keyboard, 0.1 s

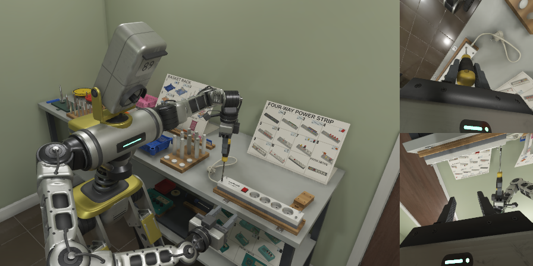R 119 648 721, 62 0 79, -79 1 62, 50. L 133 574 1018, 0 100 0, 24 0 97, 33. Base. Camera 793, 2 45 89, 100 -5 0

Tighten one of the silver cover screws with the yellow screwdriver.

L> e11 x10
